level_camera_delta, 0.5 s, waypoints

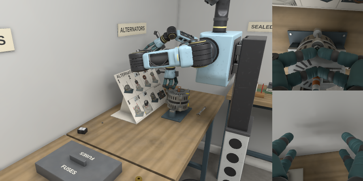R 108 234 1547, -62 61 50, 63 0 78, 87, tips 19 -52 131, 19 52 131, -19 52 131, -19 -52 131. L 212 423 1174, 6 100 -4, 52 0 86, 0, tips 19 7 109, 19 -9 109, -19 -5 107, -19 5 107. Base. Camera 565, 0 34 94, 100 0 0

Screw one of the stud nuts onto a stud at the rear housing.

R500500500500500500499t500500500i500501500m500500500r500499500 L478501491498652499499t500489490i500516486m500512489r500488489
